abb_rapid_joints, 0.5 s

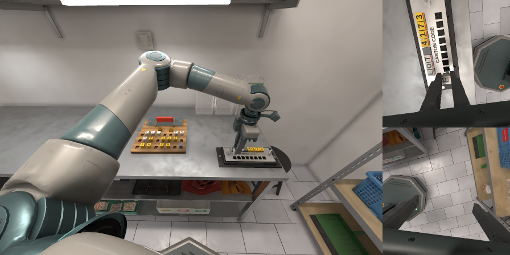R joints 31 106 -12 128 -67 97 -147, 338 -500 237, 0 0 -100, 0 -100 0, 128. L joints 102 15 -103 100 -80 78 16, 561 -7 91, 0 1 -100, -92 -39 0, 20. Torso joints 617. Base. Head 24 41. Camera 131 31 550, 69 31 -66, 41 -91 0
T_ROB_R: MoveAbsJ [31.0,106.2,-12.0,127.5,-66.8,96.8,-147.1], vmax, fine, tool0;
T_ROB_R: g_MoveTo 128.0;
T_ROB_L: MoveAbsJ [102.5,14.8,-103.5,100.0,-79.7,78.3,15.8], vmax, fine, tool0;
T_ROB_L: g_MoveTo 19.8;
Set_torso [616.8];
Set_base [0.0,0.0,0.0];
Set_head [24.0,40.9];

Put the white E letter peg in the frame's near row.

T_ROB_R: MoveAbsJ [31.1,106.2,-12.1,127.5,-66.7,96.8,-147.2], vmax, fine, tool0;
T_ROB_L: MoveAbsJ [100.7,13.9,-104.3,99.6,-81.9,76.7,16.6], vmax, fine, tool0;
T_ROB_L: g_MoveTo 0.0;
Set_head [23.9,40.9];
